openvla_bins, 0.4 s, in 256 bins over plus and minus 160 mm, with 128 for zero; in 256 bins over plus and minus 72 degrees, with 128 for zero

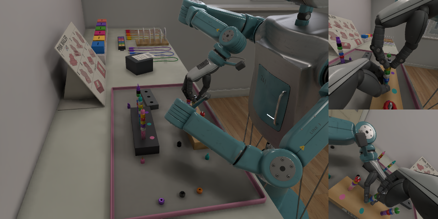R 110 -40 834, -3 85 53, -99 5 -12, 4, tips 15 38 123, 22 54 123, 6 60 125. L 106 20 871, 59 35 73, 57 46 -68, 6, tips 14 -37 124, 23 -57 125, 6 -59 126. Base. Camera 547, 3 -84 -54

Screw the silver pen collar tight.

129 127 128 126 190 167 0 128 127 129 128 128 128 128 128 128 128 128 128 128 128 128 0 128 128 128 128 128 128 128 128 128 128 128 128
